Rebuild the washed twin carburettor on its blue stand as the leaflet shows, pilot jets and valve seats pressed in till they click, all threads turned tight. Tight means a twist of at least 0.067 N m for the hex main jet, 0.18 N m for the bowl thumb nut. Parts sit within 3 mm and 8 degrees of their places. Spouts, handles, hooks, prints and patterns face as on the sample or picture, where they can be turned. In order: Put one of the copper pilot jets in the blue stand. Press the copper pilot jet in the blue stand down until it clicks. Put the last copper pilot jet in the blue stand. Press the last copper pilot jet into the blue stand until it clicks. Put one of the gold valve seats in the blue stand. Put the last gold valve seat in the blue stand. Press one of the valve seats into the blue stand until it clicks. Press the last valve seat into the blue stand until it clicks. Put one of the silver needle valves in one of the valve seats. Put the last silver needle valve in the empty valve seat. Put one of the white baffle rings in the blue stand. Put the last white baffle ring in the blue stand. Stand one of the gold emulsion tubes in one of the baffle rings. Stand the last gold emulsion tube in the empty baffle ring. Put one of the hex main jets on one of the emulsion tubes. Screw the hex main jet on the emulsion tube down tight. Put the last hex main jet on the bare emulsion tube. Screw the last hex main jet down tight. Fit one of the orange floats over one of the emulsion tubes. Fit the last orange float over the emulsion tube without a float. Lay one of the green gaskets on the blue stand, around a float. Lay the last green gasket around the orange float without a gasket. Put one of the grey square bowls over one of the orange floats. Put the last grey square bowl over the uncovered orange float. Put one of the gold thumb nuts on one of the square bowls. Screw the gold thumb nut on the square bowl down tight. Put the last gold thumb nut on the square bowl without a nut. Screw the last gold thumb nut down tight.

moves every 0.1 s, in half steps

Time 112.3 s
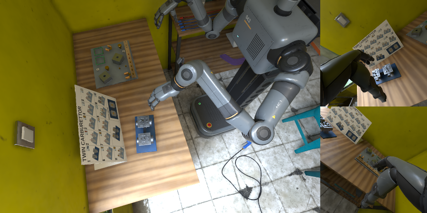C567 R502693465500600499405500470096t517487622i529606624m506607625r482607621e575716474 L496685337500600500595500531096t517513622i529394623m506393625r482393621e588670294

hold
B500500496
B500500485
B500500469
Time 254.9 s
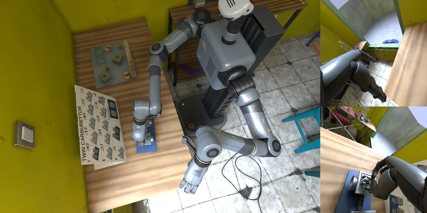C567 R470738301500600501478501402000t517535608i525555609m506544568r487542560e490696414 L523706255500600500537500593096t517513622i529394623m506393625r482393621e612703285

hold
hold
Rt500501499i500499499
Rt500501500i500499500
Rt500499500i500501500
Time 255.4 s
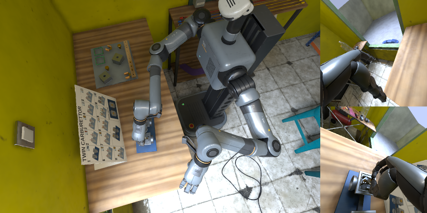C567 R471738301500600501478501402000t517535608i525555609m506544568r487542560e490696414 L523706255500600500537500593096t517513622i529394623m506393625r482393621e612703285

Rt500498500i500502500
Rt500497500i500503500
Rt500495500i501507500m500500503r500499503
Rt500497500m500500505r500499505
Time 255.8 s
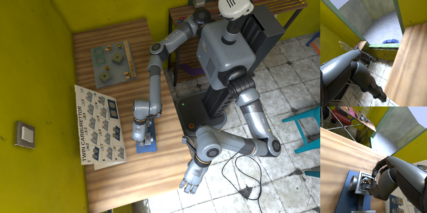C567 R471737301500600501478501402003t517532608i525559609m506544569r487541561e490696414 L523706255500600500537500593096t517513622i529394623m506393625r482393621e612703285

Rm500500505r500499505
hold
Rm500500502r500500502
hold
hold
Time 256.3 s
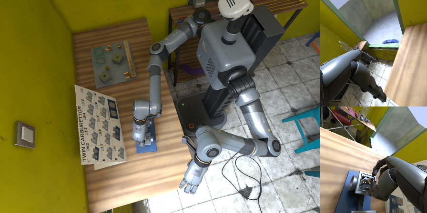C567 R470737301500600501478501402007t517530608i525563609m506544575r487540566e490696414 L523706255500600500537500593096t517513622i529394623m506393625r482393621e612703285

R500492503
R500476506
R495472524
R487480556
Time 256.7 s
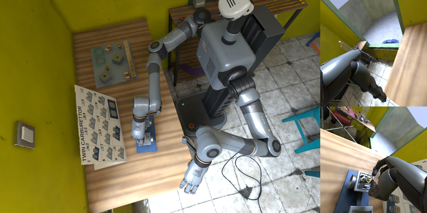C567 R470733305500600501478501402007t517530608i525563609m506544575r487540566e488695416 L524707255500600501537500593096t517513622i529394623m506393625r482393621e612703285

R480492584e459514582
R476502603e462520599
R474512612e470524608
R471516621
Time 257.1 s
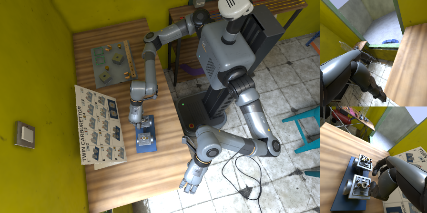C567 R464734328499600500478500403007t517530608i525563609m506544575r487540566e481700437 L523706255500600500538500593096t517513622i529394623m506393625r482393621e612703285

R472520625
R471520626
R471520626
R471518626500500497500
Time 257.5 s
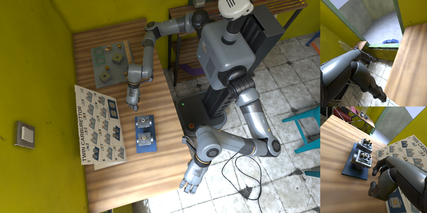C567 R458738355499600500477500403007t517530608i525563609m506544575r487540566e480705463 L523706255500600500538500593096t517513622i529394623m506393625r482393621e612703285

R471518629
R471518629e532488610
R471518626
R471518626
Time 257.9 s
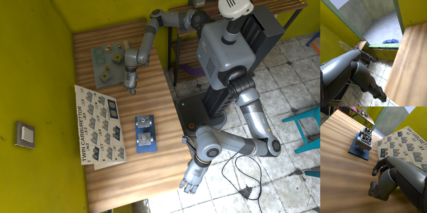C567 R451742383500600500477500403007t517530608i525563609m506544575r487540566e488703487 L523706255500600500538500593096t517513622i529394623m506393625r482393621e612703285

R469518625501502499500
R468518626500502500500
R472518619
R474520615
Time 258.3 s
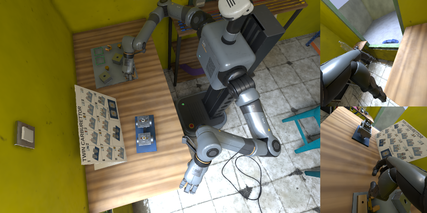C567 R444746409500600499477499403007t517530608i525563609m506544575r487540566e499698505 L523706255500600500538500593096t517513622i529394623m506393625r482393621e612703285

R474522604
R479524588
R484530565
R490534534
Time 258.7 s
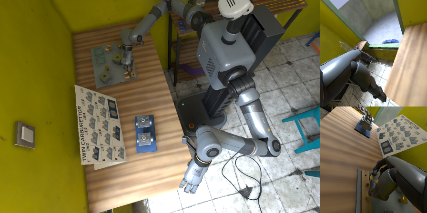C567 R440752426500600499477499403007t517530608i525563609m506544575r487540566e507693513 L523706255500600500537500593096t517513622i529394623m506393625r482393621e612703285

R497528514
R500512503
hold
hold
